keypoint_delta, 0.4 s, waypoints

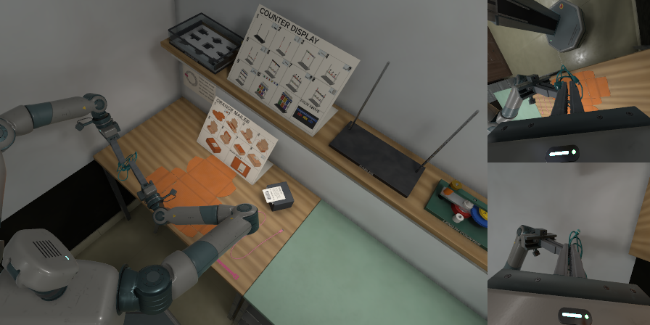R -344 1166 762, -59 -24 77, -15 97 19, 5. L -389 1155 777, 28 90 -35, -55 44 71, 6. Base. Camera 2308, 9 82 57, 99 -11 0

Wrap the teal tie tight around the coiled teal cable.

R499500500499504501501495499 L459497511554477485557455480 B500500500
